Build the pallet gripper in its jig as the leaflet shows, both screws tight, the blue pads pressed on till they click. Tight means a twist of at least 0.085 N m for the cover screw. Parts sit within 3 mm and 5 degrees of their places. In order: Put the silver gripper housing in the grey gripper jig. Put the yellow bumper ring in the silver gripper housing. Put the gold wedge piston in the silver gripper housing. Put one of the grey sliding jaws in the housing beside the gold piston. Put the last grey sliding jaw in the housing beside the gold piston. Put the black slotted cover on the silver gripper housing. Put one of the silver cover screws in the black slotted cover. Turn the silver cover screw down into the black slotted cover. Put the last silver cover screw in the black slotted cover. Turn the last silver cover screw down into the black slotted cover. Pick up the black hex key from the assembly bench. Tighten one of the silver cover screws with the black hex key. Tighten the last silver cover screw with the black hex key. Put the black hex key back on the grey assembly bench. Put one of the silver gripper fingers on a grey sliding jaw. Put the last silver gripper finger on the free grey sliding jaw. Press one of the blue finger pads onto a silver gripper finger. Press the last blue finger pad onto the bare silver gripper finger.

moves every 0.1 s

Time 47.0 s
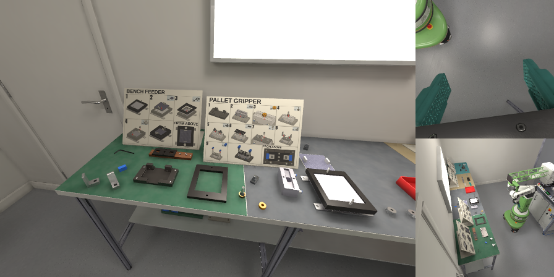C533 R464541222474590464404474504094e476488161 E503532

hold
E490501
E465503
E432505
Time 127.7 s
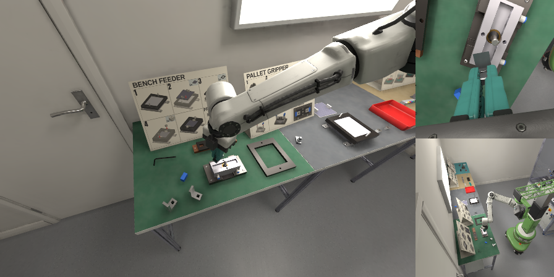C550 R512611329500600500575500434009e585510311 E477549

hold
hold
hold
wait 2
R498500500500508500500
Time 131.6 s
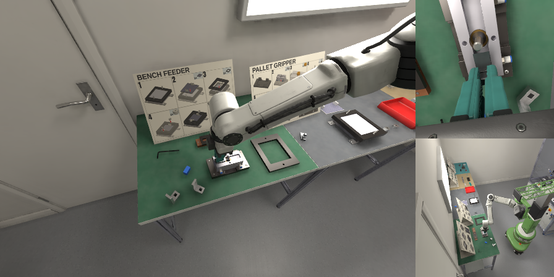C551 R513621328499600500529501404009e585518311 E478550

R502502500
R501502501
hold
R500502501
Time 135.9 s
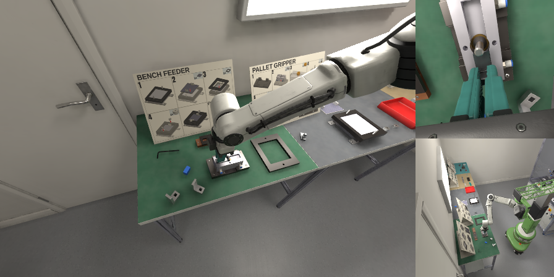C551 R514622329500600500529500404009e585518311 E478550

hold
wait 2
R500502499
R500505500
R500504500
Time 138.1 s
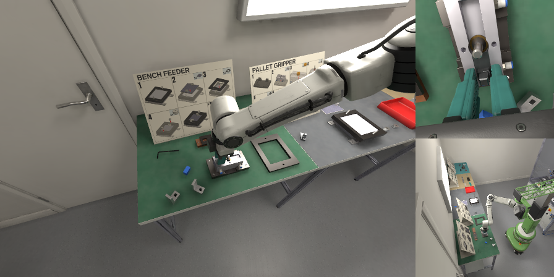C551 R514624328500600500529500404019e585520311 E478550

R509476504500505500525
R523478509500513500500
R536488514500522500500
R546496517500527500500e531492486
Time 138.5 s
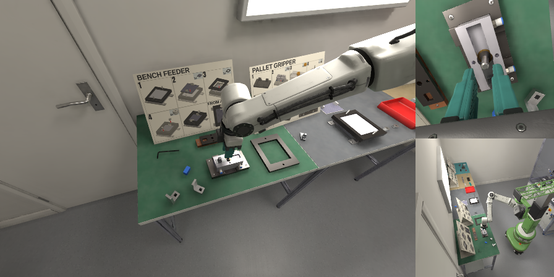C551 R523617332500600500511500401027e594515308 E478550

R550499518500530500500
R552500520500531500500
R552500520500531500500e528499484
R552499520500531500500e525497484
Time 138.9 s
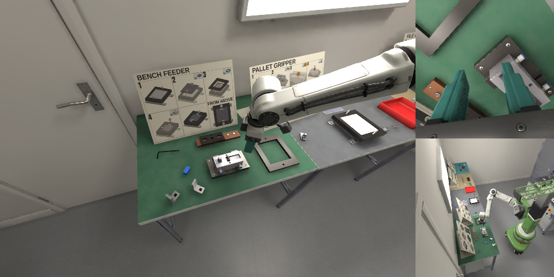C551 R544617340500600500467500406044e607513301 E478550

R552499520500531500500e523497484
R552500520500530500500
R551500520500530500500
R551500520500531500500e516504488
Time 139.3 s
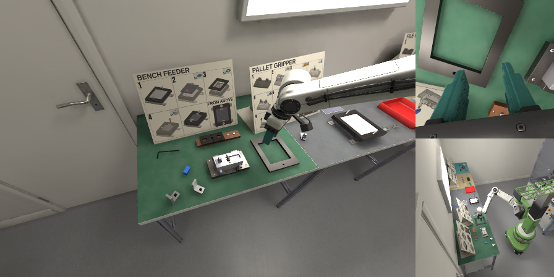C551 R566616349500600500429500430044e616513294 E478550

R552499519500531500500e513503490
R552499520500530499500e510501491
R552500520500531499500e508504493
R551500520500531500500e507507494
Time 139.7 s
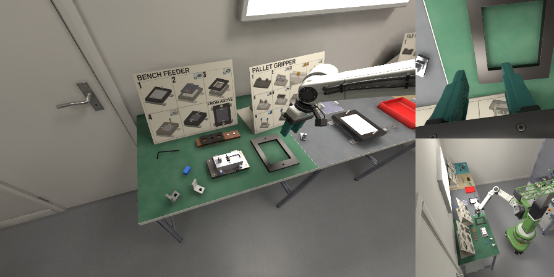C551 R589616358500600500405500469044e621515291 E478550

R551500519500530500500e504509498
R550501519500530500500e502511499
R547503518500528499500e499514502
R536511514500521499500e496517504
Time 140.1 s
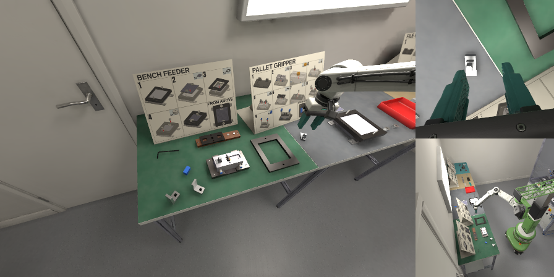C551 R610617366500600500401500512044e622520290 E478550

R523518509500514500500e495519506
R511519504501507500500
R504515502
R500509500
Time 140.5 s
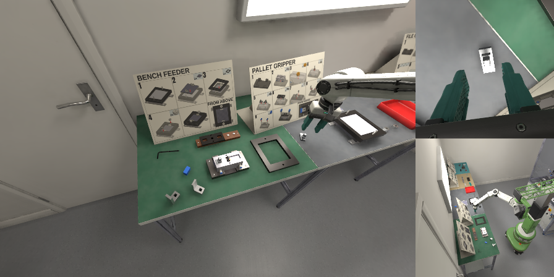C551 R616625369500600500403500525044e621527292 E478550

hold
hold
hold
hold
R497510499
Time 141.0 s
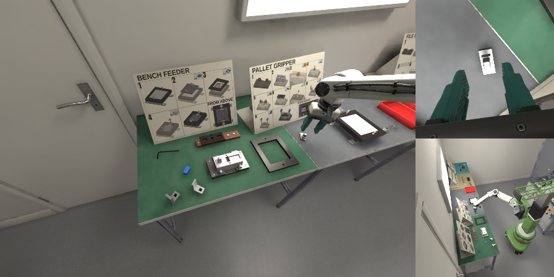C551 R616625368500600500403500525044e621527292 E478550

R495521497
R496523497
R499516499
R501508500
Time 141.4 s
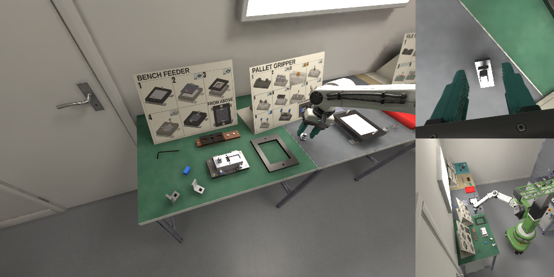C551 R615633368500600500403500525044e619533292 E478550

hold
hold
R500500500500500500460
R500500500500500500460
R499500499500500500460
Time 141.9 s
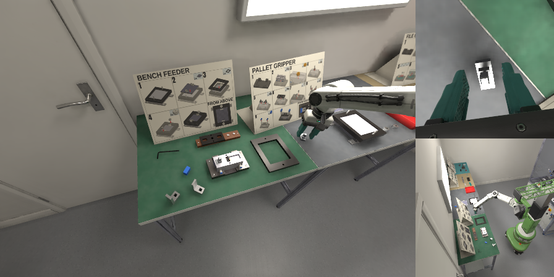C551 R615634368500600500403500525044e619534293 E478550

hold
R500499500
R501499500500500500465
hold
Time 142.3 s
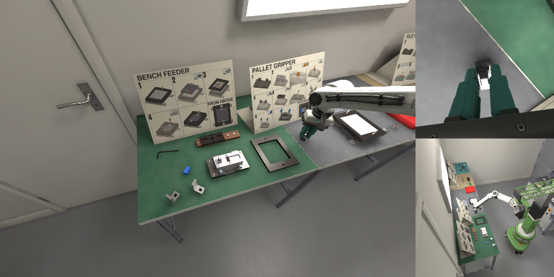C551 R615634368500600500403500525013e619534292 E478550

R500500500
hold
hold
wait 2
R500486500e502487499
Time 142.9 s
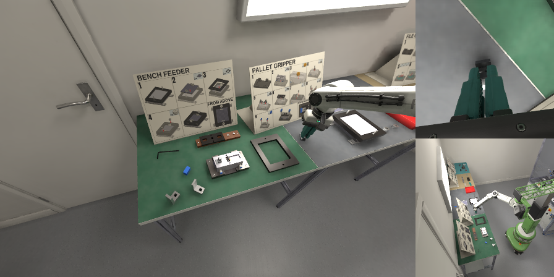C551 R615634368500600500403500525009e619534292 E478550

R499471500e505476497
R499458499500499500500e507469496
R495455497499496500500e506468495
R484460493499488500500
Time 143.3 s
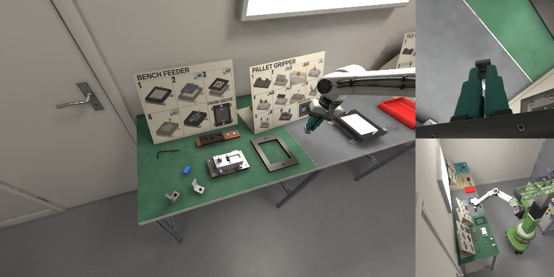C551 R614619367500600500403500523009e622521291 E478550

R471470489500480500500
R462484485500473500500
R458494484500470500500e500488498
R457500483500469500500e497492502
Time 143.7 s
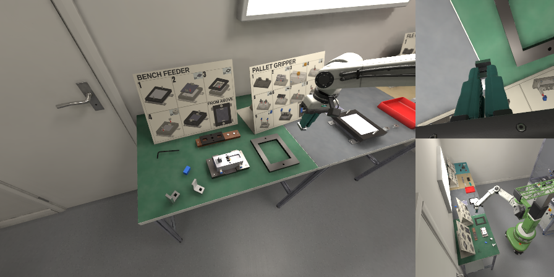C551 R599611362500600500401500487009e623513288 E478550

R456500482500468500500e495493504
R455500482499468501500e493495506
R455499483499468501500e493497506
R456499483500468500500e491498508
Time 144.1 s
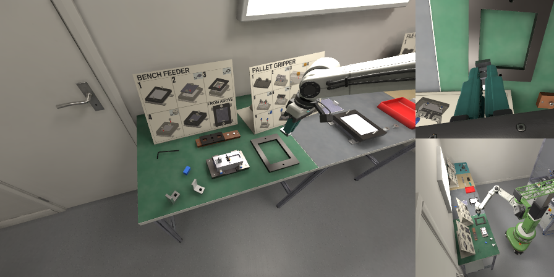C551 R580611354500600500418500443009e621511290 E478550

R457500482500468500500e490496508
R456500482500468500500e488498510
R456500482500469500500e486498511
R456500482500469500500e485501512
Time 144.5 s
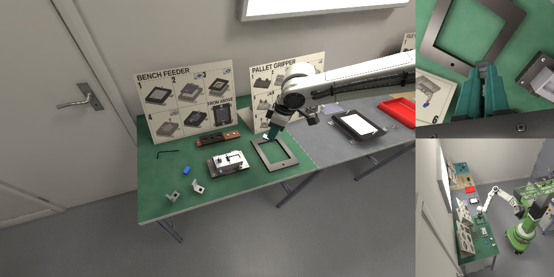C551 R562611346500600500453500412009e615510295 E478550

R456499483500468500500e481500514
R456499483499468501500e480500514
R456499482499469501500e479500514
R458500483500470500500e478502514
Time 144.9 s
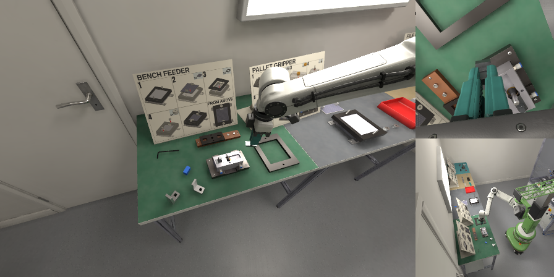C551 R543611339500600500498500400009e607510300 E478550

R461502484500472500500e477503514
R473511489500480500500
R485520494500489501500
R494521497500496501500
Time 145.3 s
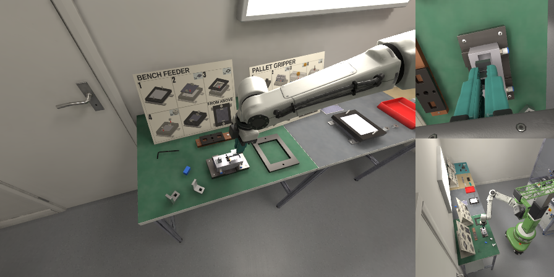C551 R531616334500600500528500404009e600514305 E478550

R498515499
R500508500
hold
hold
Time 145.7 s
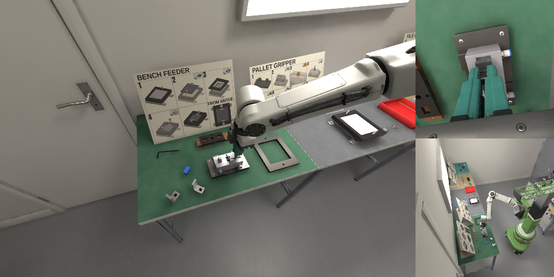C551 R531620334500600500529500404009e599517306 E478550

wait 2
R501501499
R501504499500499500500
R501505499
R500505500
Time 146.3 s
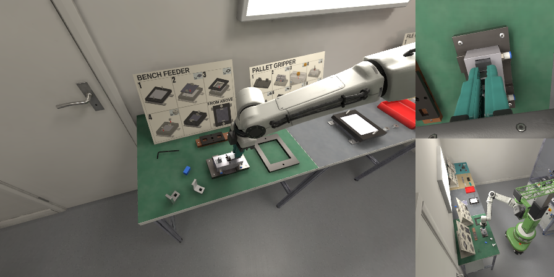C551 R531622334500600500530500405009e599518306 E478550

hold
hold
hold
R500503499
R500505499
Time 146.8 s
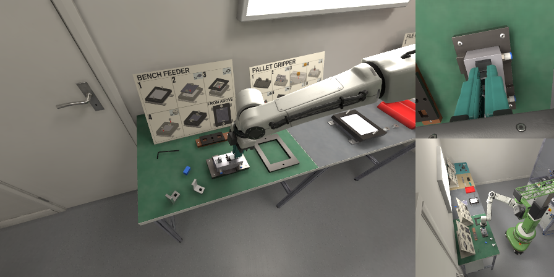C551 R531623334500600500530500405009e599520306 E478550

R500504500
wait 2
R500500500500500500514
R500500500500500500510
hold
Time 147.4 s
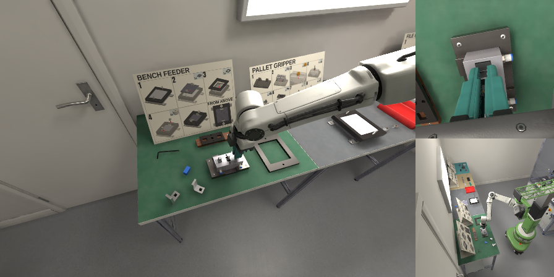C551 R531624334500600500530500405009e599520306 E478550

hold
hold
hold
hold
hold
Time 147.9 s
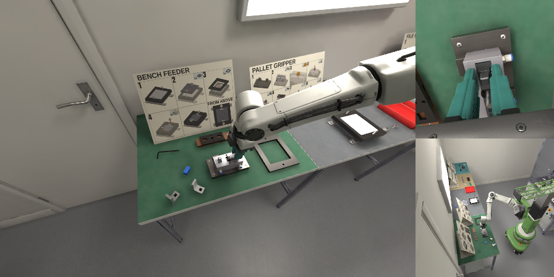C551 R531624334500600500530500405019e599520306 E478550

R498487503e496488501
R495476508500500500540
R486478521501500500540
R478488534500500500540
